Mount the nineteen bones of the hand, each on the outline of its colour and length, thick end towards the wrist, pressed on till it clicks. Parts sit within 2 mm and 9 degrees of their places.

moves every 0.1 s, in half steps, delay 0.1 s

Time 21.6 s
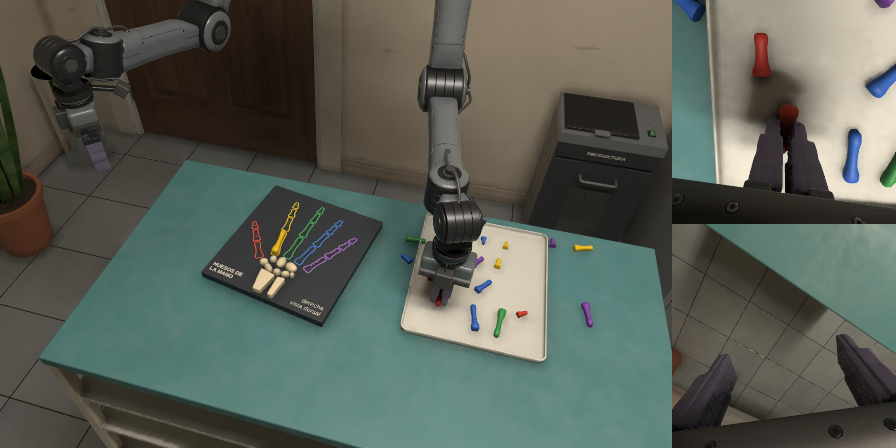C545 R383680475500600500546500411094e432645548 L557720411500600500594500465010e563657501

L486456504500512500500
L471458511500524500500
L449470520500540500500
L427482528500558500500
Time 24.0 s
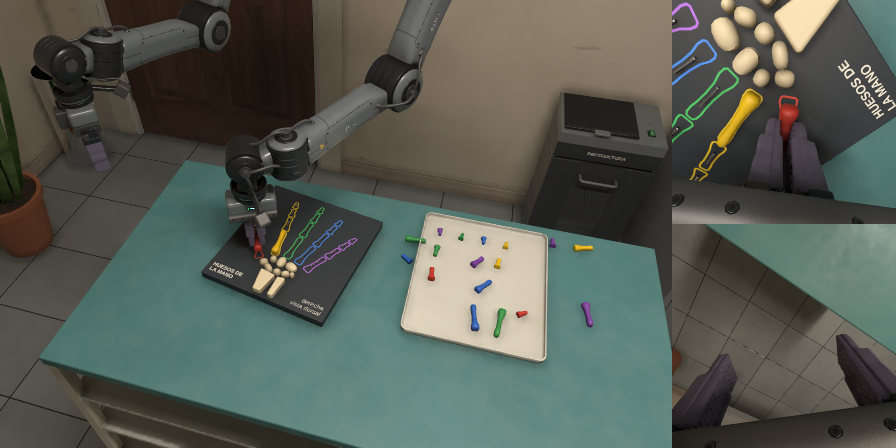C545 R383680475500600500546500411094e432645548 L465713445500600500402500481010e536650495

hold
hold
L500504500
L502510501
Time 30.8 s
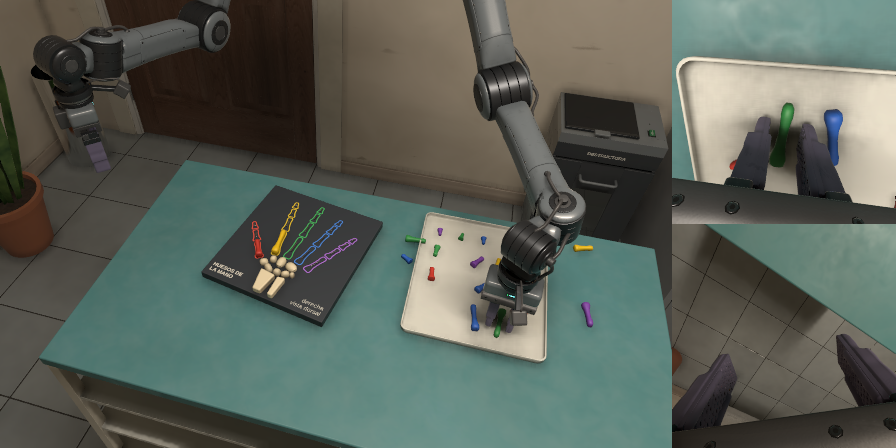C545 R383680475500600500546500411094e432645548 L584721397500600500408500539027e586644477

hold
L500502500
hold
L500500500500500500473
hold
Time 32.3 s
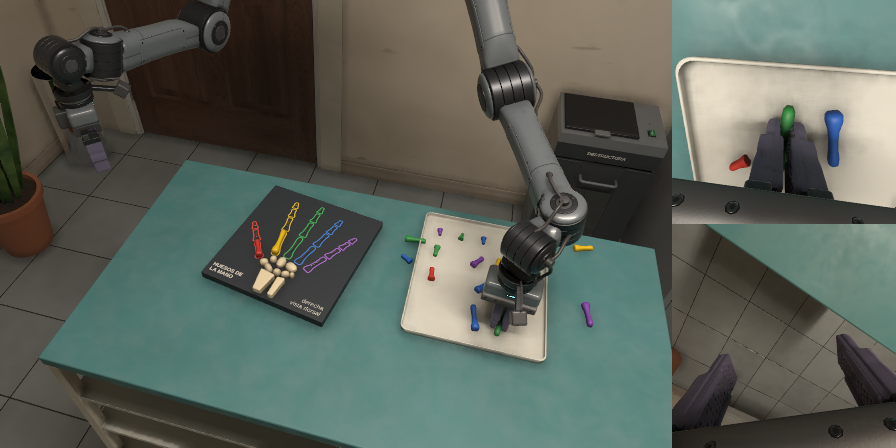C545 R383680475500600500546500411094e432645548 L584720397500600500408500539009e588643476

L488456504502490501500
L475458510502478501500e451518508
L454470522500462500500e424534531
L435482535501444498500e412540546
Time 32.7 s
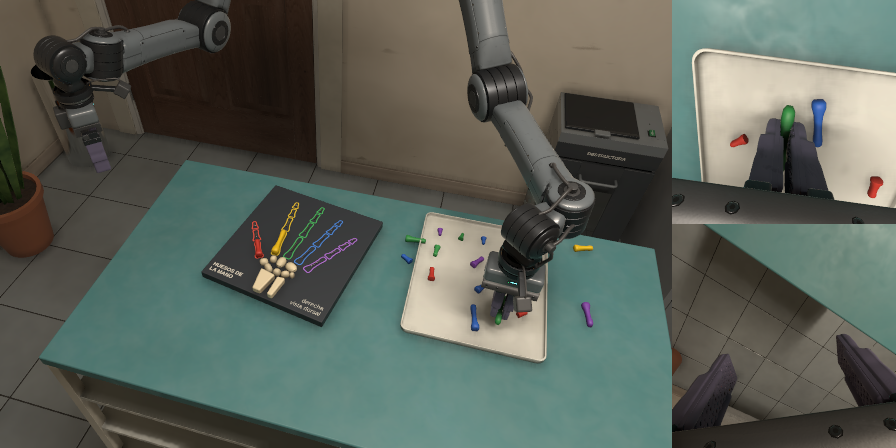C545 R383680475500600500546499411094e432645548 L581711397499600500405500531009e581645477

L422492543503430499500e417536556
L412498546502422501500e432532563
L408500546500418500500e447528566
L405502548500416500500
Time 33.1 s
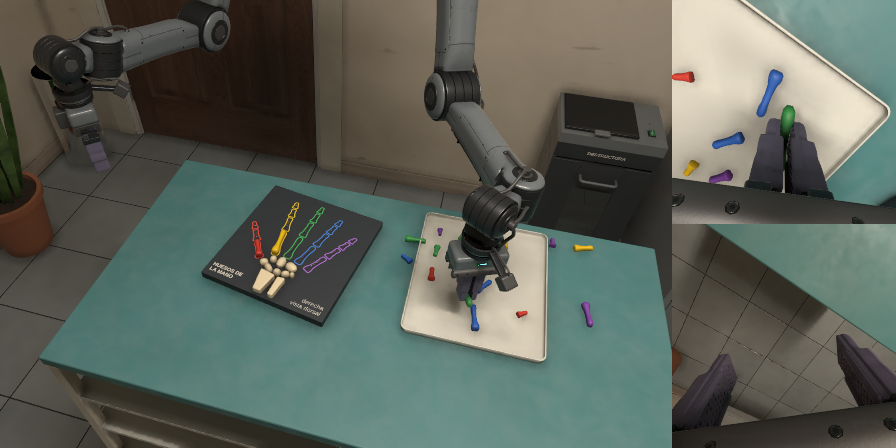C545 R383680475500600500546500411094e432645548 L565708406500600500402500481009e563653488

L407502548500416500500
L408500546500418500500
L408500546500418500500
L406502546500416500500
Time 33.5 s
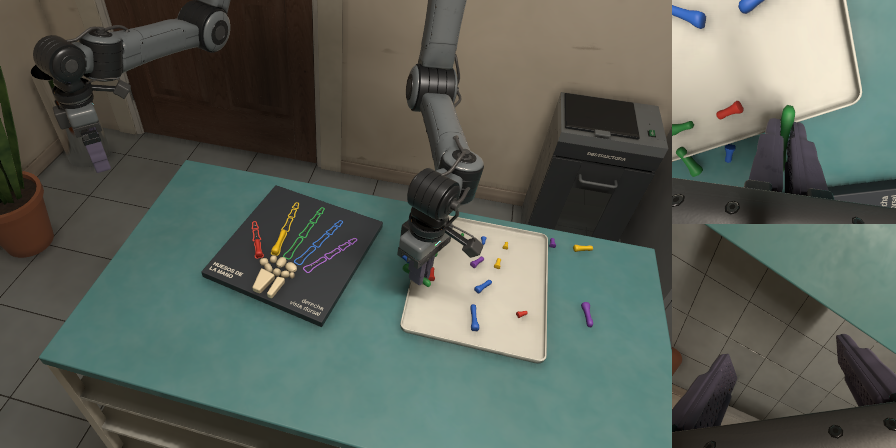C545 R383680475500600500546500411094e432645548 L544709417500600500433500426009e556657502

L406502546500416500500
L408500546499416502500
L408500546499416502500
L408500546502418501500
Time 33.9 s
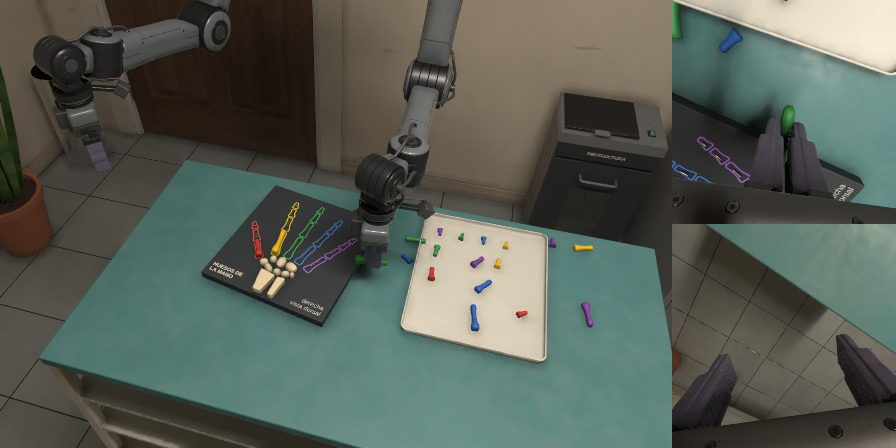C545 R383680475500600500546500411094e432645548 L522709427500600499492499400009e556659510

L408500546502416501500
L408500544500416500500
L411500543500420500500
L418500541499426502500
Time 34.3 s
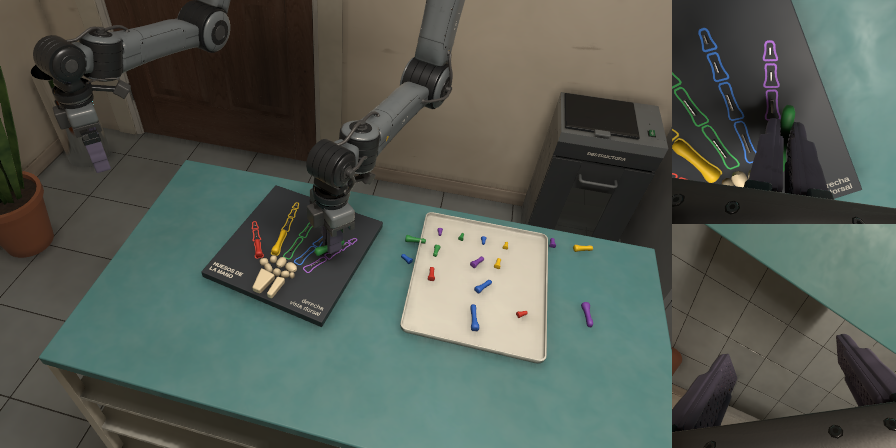C545 R383680475500600500546500411094e432645548 L502709437501600500553500415009e555658510

L433508534499438502500
L451514525500454500500
L469518515500472500500
L485516507499488502500
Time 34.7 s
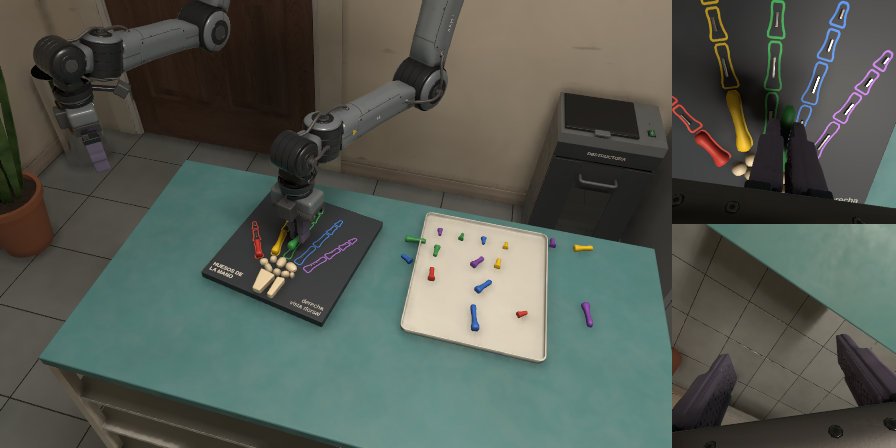C545 R383680475500600500546500411094e432645548 L487710445501600500586499449009e551658507

L495512502501496503500
L499508502
L500502500500500500500
hold
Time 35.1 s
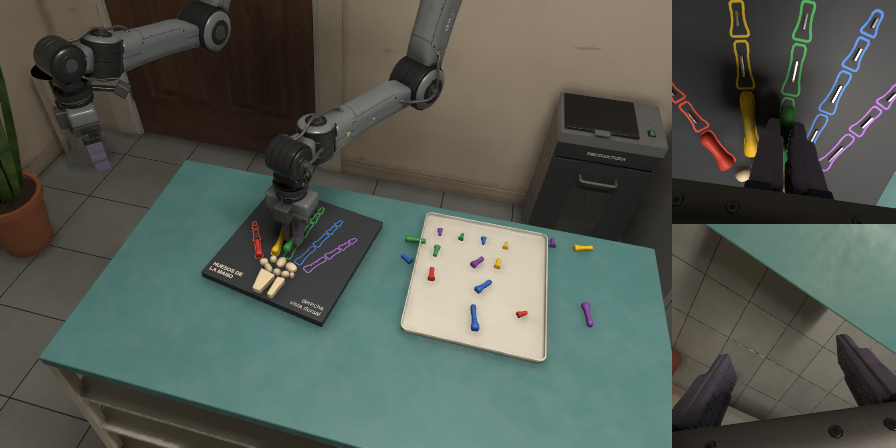C545 R383680475500600500546500411094e432645548 L484713446500600500589500455009e550657508

L501500498
hold
L500500500
L500506500
L500512500
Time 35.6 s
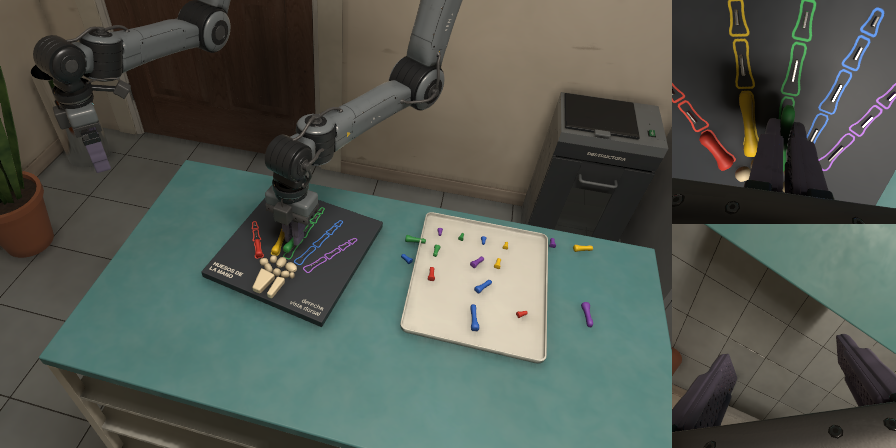C545 R383680475500600500546500411094e432645548 L484713445500600500589500455009e550657508

L500512500
L500512500
L500512500
L500510500
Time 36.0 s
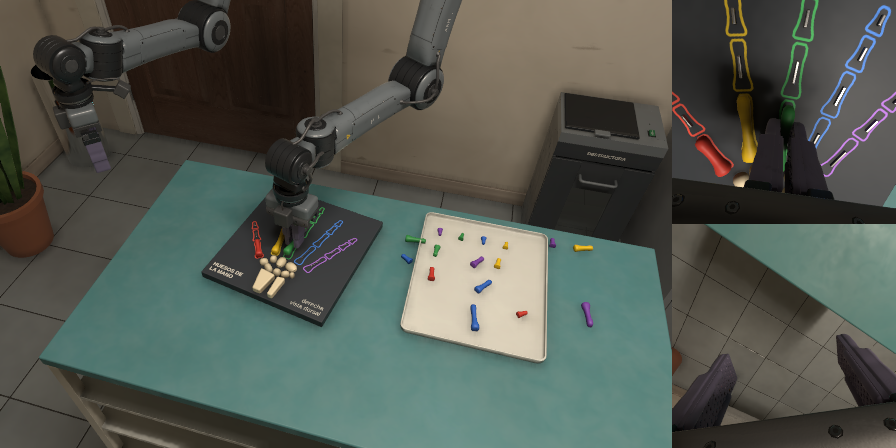C545 R383680475500600500546500411094e432645548 L484716445500600500589500455009e550657508

L500508500
L500508500
hold
hold
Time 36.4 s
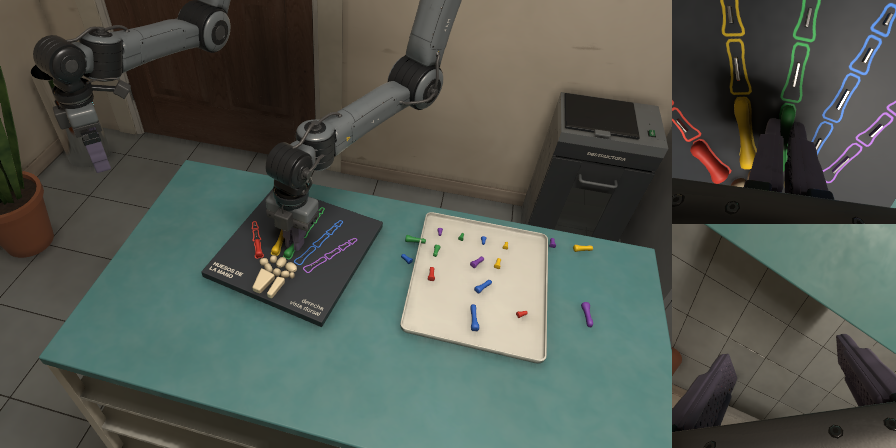C545 R383680475500600500546500411094e432645548 L484718445500600500589500455009e549657508

L503508503
L504514506
L506518506
L508522507
L508524507
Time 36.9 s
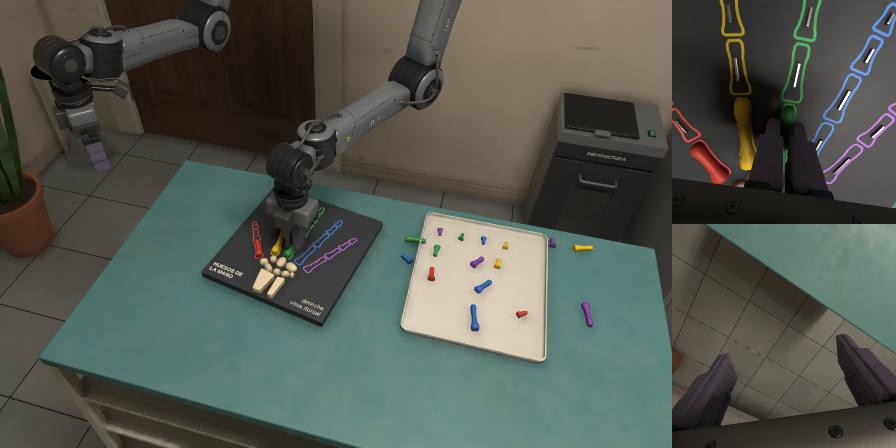C545 R383680475500600500546499411094e432645548 L484718446499600500589500455009e550657509

hold
L505514504
L502504501501500498510
L500502500501500498508
hold
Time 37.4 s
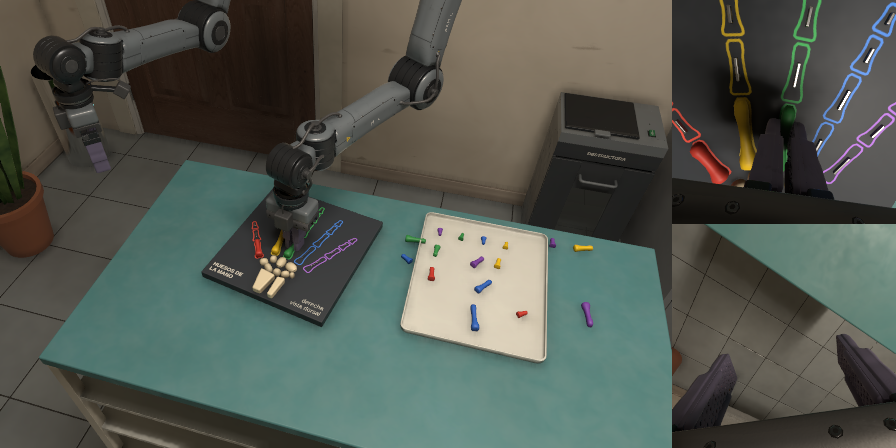C545 R383680475500600500546500411094e432645548 L484718446500600500589500455009e550657508

hold
hold
hold
hold
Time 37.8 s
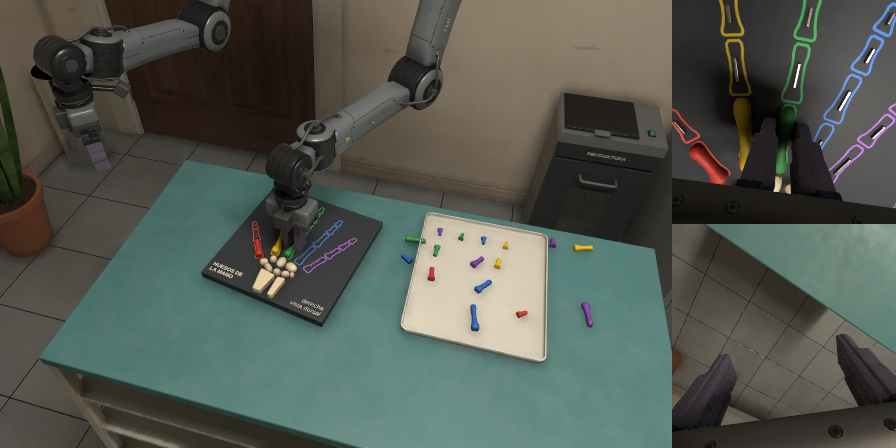C545 R383680475500600500546500411094e432645548 L484718446500600500589500455017e549657508

hold
L500492500
L500482500
L501472498
L503466497500500500509
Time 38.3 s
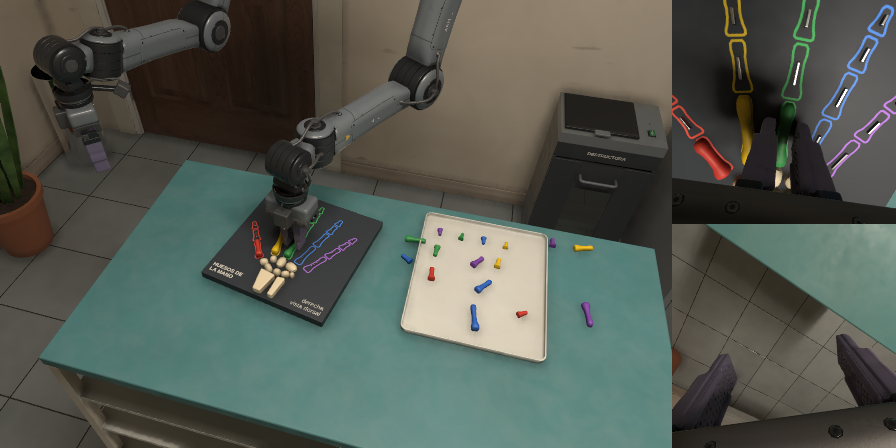C545 R383680475500600500546500411094e432645548 L484716446500600500589500455017e550657508

L513468494500498500500
L527472488
L548484477500494500500
L569494465500492500500
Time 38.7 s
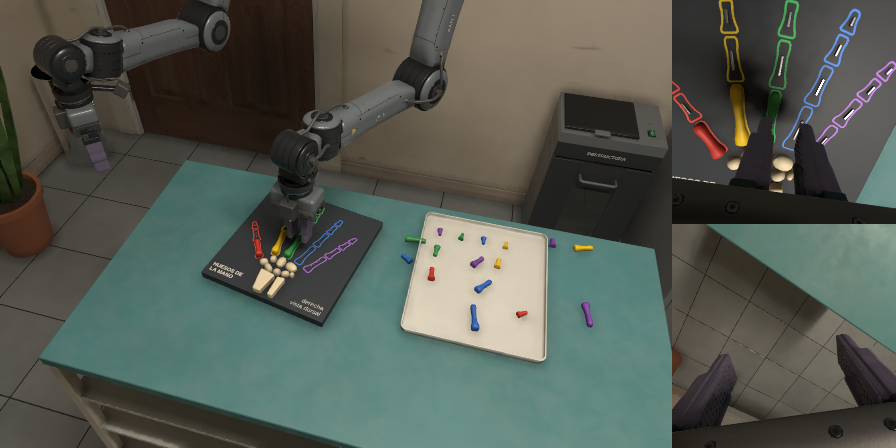C545 R383680475500600500546500411094e432645548 L489709443500600500590500456026e552658508

L590500455500490500500
L600500450500488500500
L604500449501488498500
L605500448501488498500
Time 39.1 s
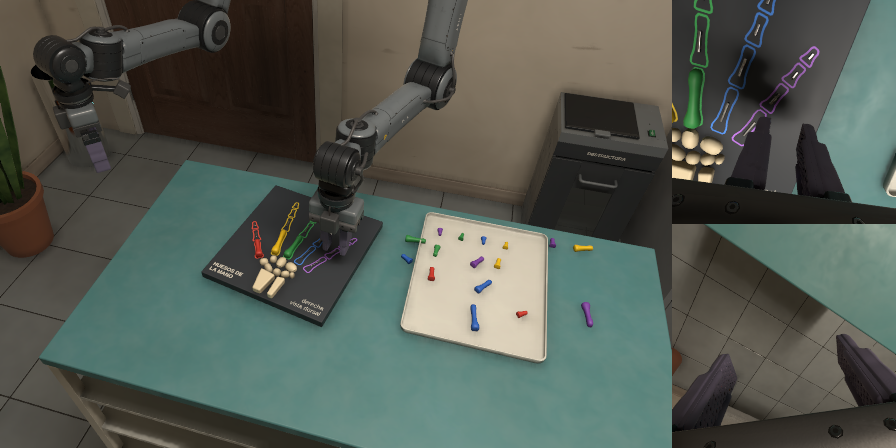C545 R383680475500600500546499411094e432645548 L509709433500600500593500464026e558659509

L605500448500488500500
L605500448500488500500
L605500448500488500500
L605500448498488499500
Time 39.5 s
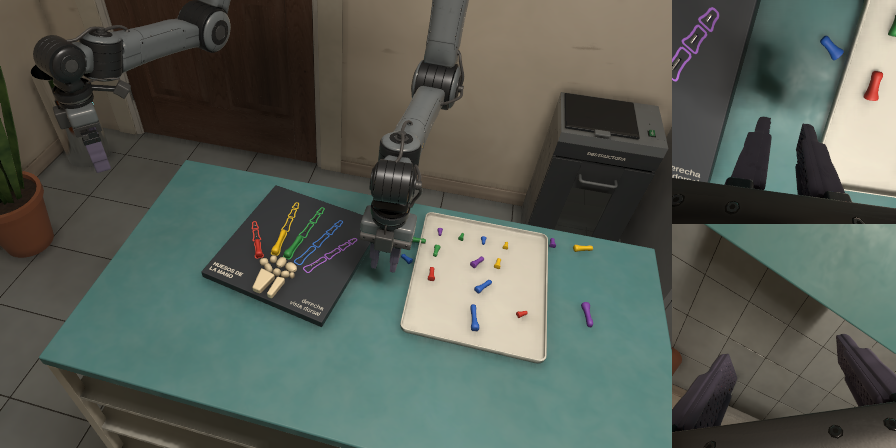C545 R383680475500600500546500411094e432645548 L533709422499600500596501473026e561659508

L605500448499488497500
L604500449501488498500
L601502448500488500500
L593506452498490499500
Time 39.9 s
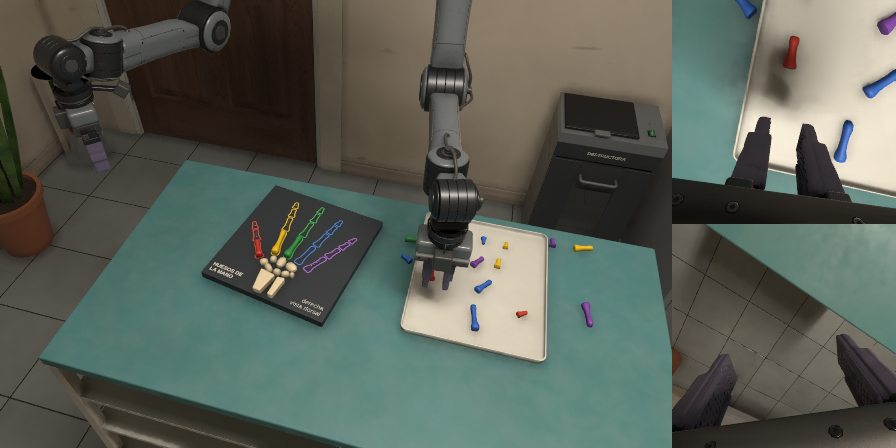C545 R383680475500600500546499411094e432645548 L556709411500600500598501482026e563657502

L576514463499492497500
L556522473501494498500
L533526484500496500500
L515524493
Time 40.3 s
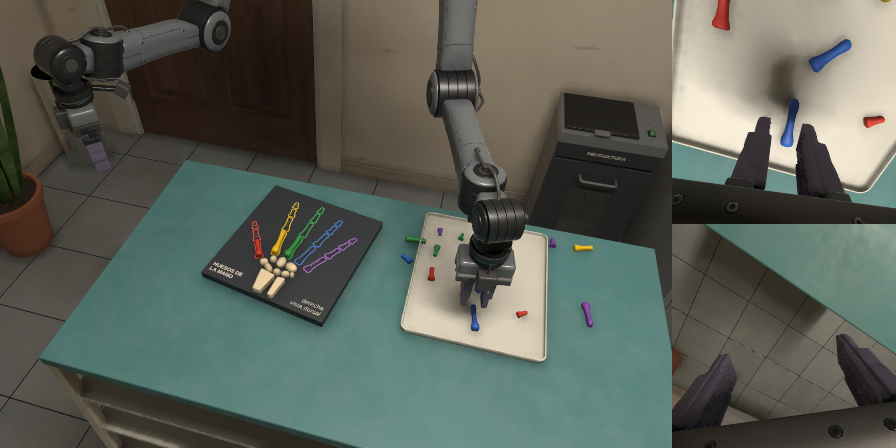C545 R383680475500600500546499411094e432645548 L572712403500600501599500487026e566655494

L505516498
L503508499
hold
hold
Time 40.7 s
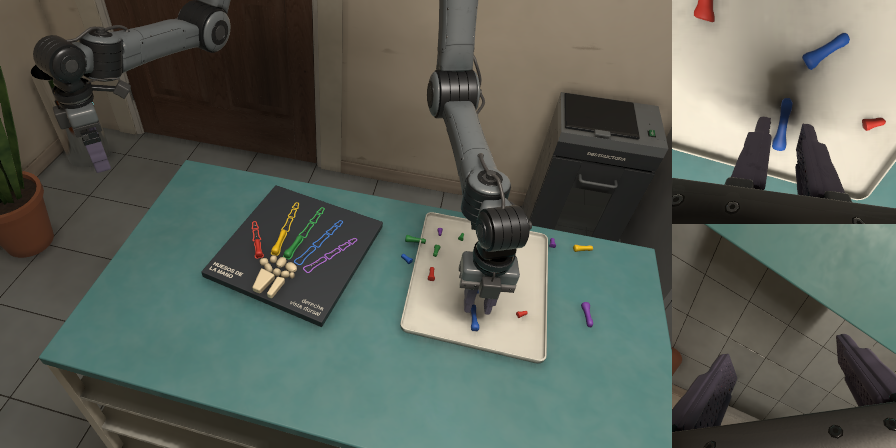C545 R383680475500600500546500411094e432645548 L573715402500600500599500488026e567654492

L497502501
L497502501500498500500
hold
hold
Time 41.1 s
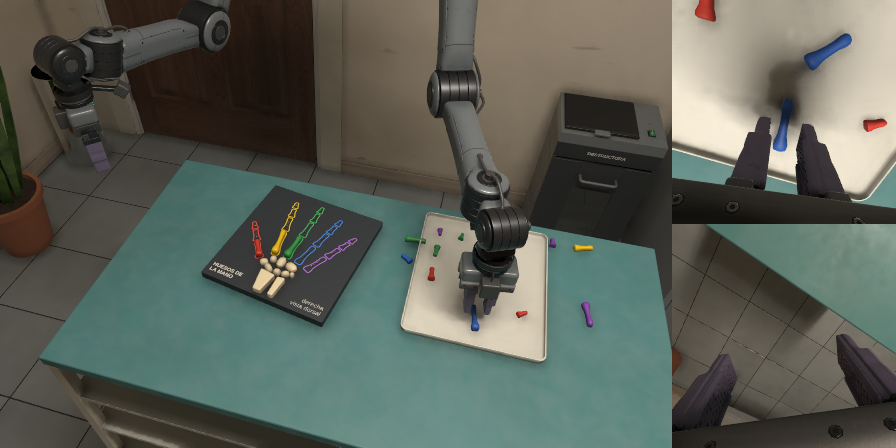C545 R383680475500600500546500411094e432645548 L573716402500600500599500489026e567654492

L500508500
L500518500
L500524500
L500526500
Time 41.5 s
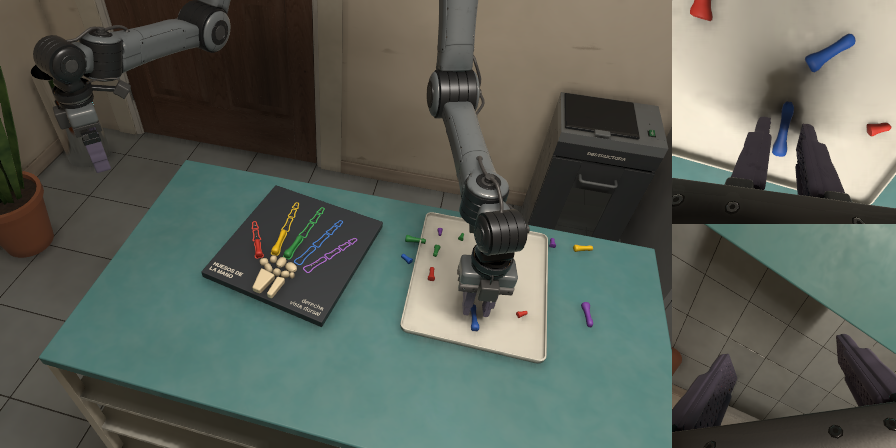C545 R383680475500600500546500411094e432645548 L573718402500600500599500489026e566654492

L500520500
L500512500
L500506500
hold
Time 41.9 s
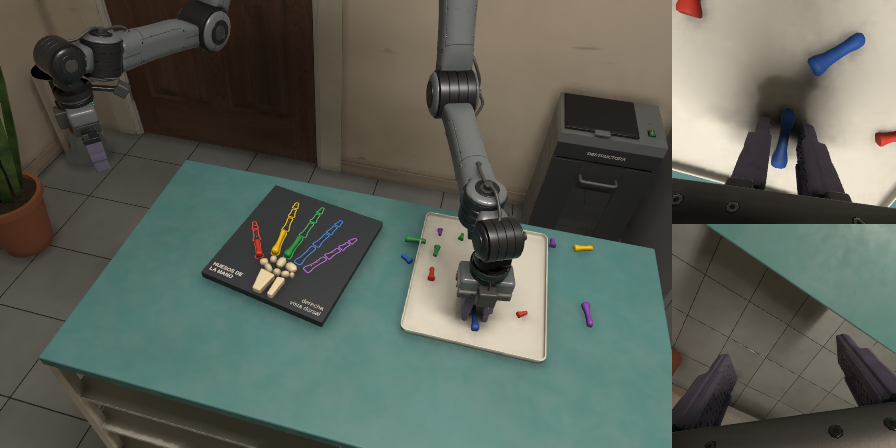C545 R383680475500600500546500411094e432645548 L573722402500600500599500489026e566654492

hold
L500500500500500500473
hold
hold
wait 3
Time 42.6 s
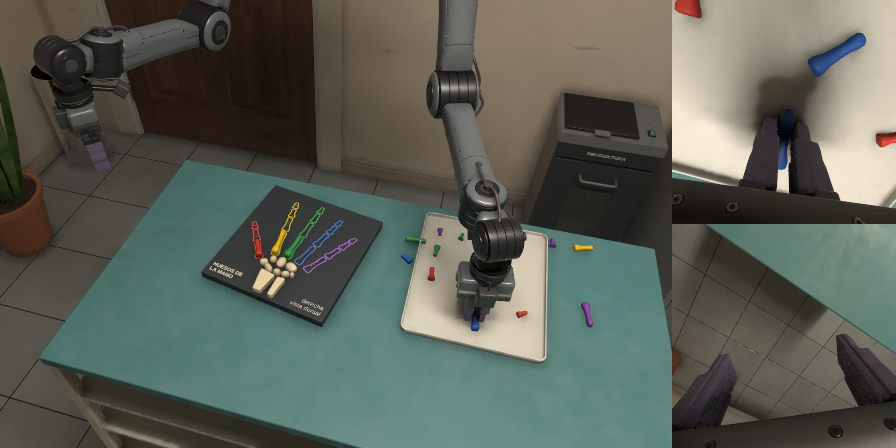C545 R383680475500600500546500411094e432645548 L573722402500600500599500489010e566654492

hold
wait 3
L500492500
L500482500
L500470500
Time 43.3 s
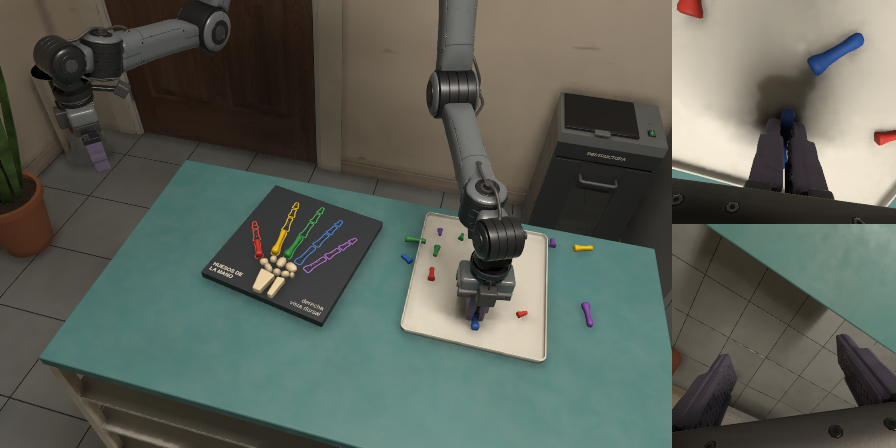C545 R383680475500600500546500411094e432645548 L573721402500600500599500489010e566654492

L497460501
L487456506500502500500
L472460514500506500500
L447470526500510500500
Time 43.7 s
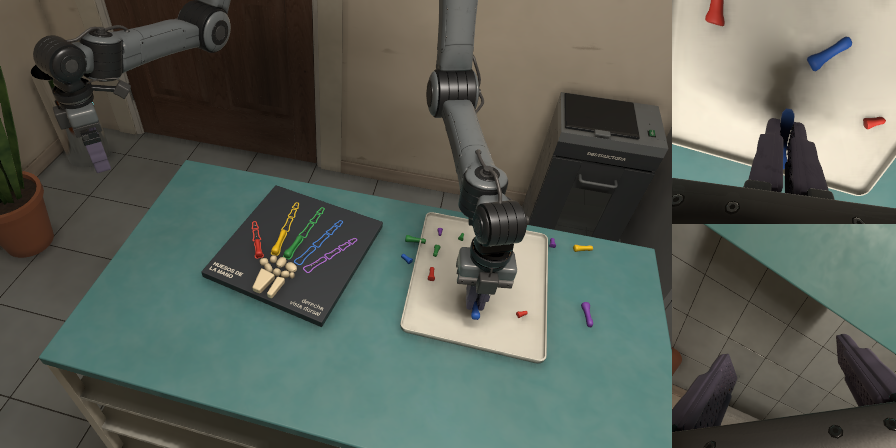C545 R383680475500600500546500411094e432645548 L571712403500600500599500487010e566655493

L424480535500514500500
L404492545502518501500
L394498550502522501500
L389500552500522500500
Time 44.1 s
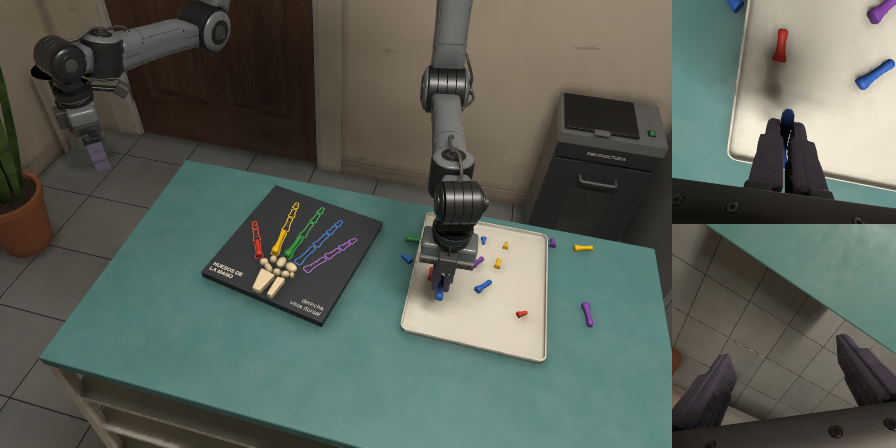C545 R383680475500600500546500411094e432645548 L553709412500600500597500475010e564657500

L389500552500522500500
L389500552499522502500
L389500552501520503500
L386500554502520501500
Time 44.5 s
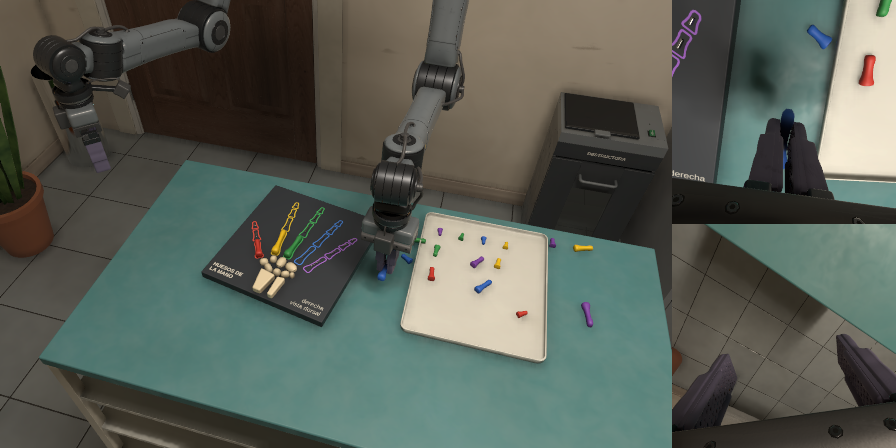C545 R383680475500600500546500411094e432645548 L528709423500600500591500459010e561659507

L387500552500522500500
L394500550500522500500
L401502546502520501500
L419508538501516503500
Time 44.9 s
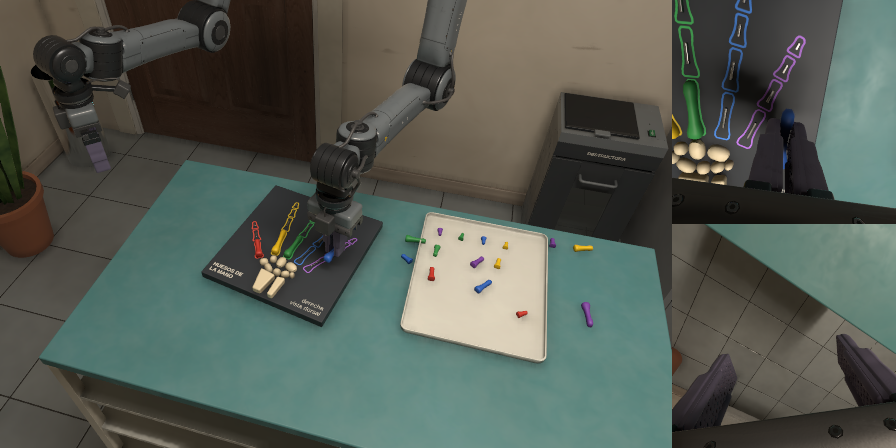C545 R383680475500600500546500411094e432645548 L503709435501600500583499445010e557658508

L437514529499512502500
L464518517
L485518507500502500500
L496512501
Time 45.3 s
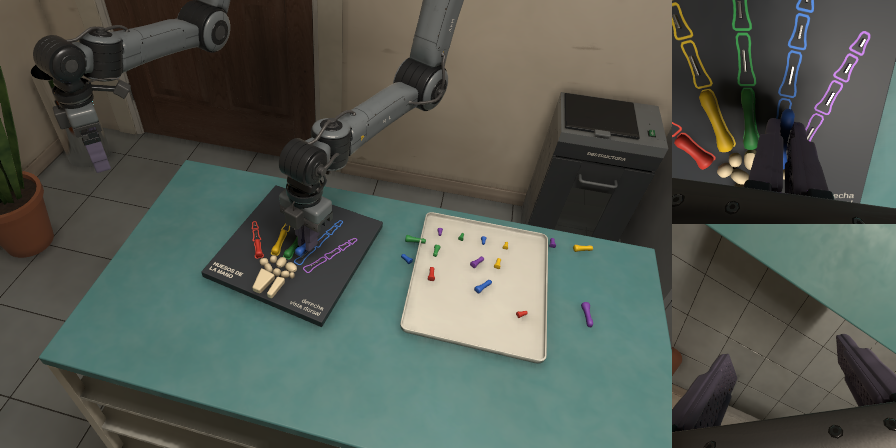C545 R383680475500600500546500411094e432645548 L491712440500600500579500439010e552658507

L498506499
L500504500
hold
hold
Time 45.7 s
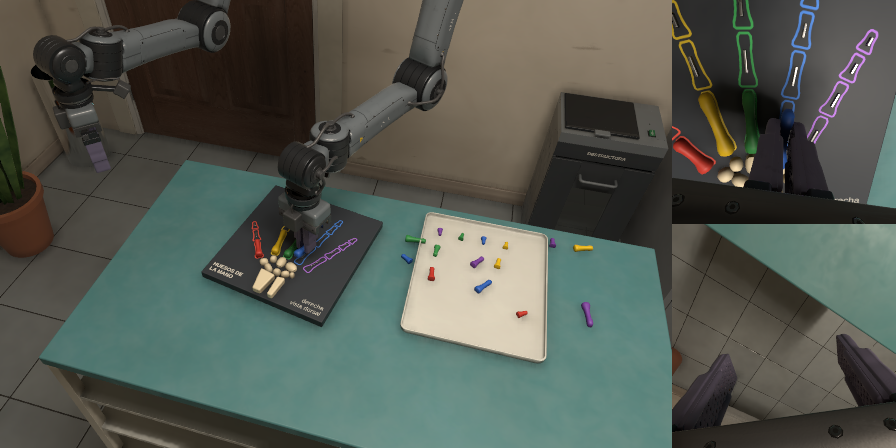C545 R383680475500600500546500411094e432645548 L491713440500600500579500439010e552658507

hold
L500504500
L500510500
L500514500
L500514500
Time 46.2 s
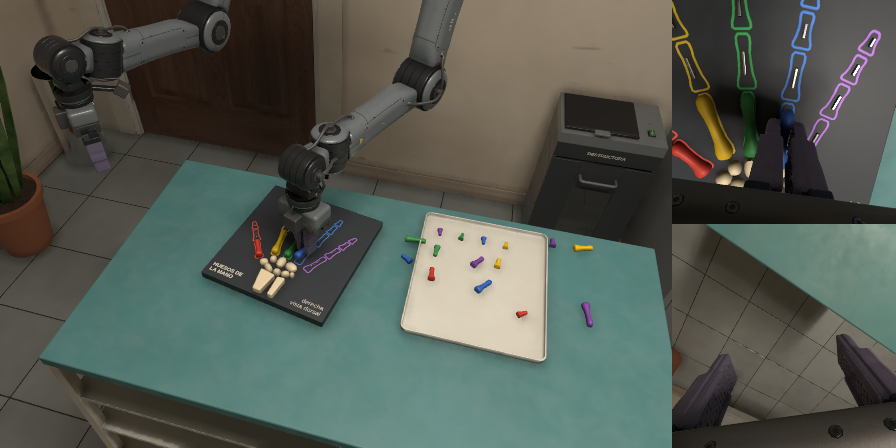C545 R383680475500600500546500411094e432645548 L491715440500600500579500439010e552658507

L500512500
L500510500
L500508500
L500506500
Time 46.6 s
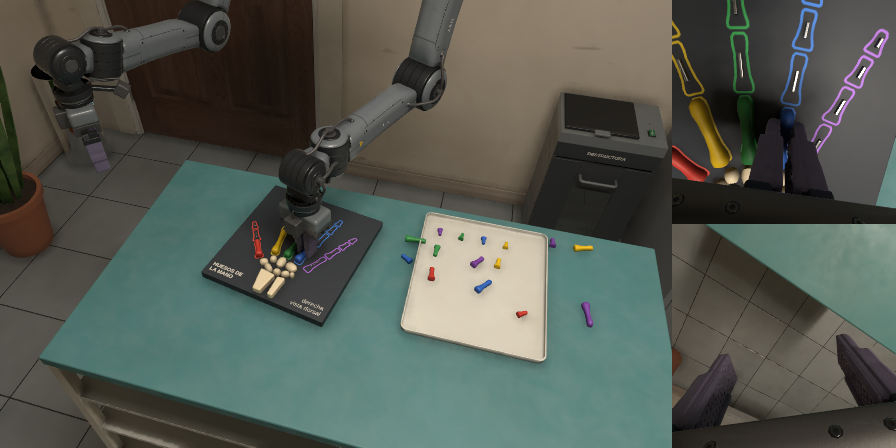C545 R383680475500600500546500411094e432645548 L491718440500600500579500439010e551658507

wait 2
L503508503
L505514504
L506518506
L506520506
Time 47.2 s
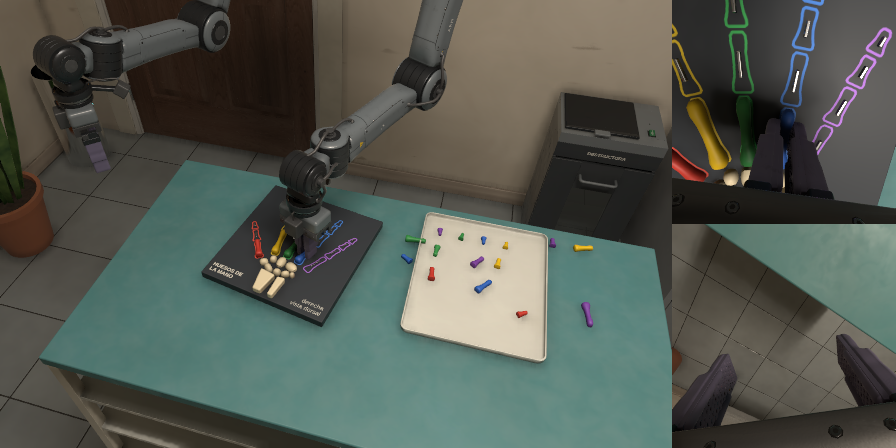C545 R383680475500600500546500411094e432645548 L491718440500600500579500439010e551658508

L508524507
hold
L505514504
L502504501501500498510
L500502500500500500508
hold
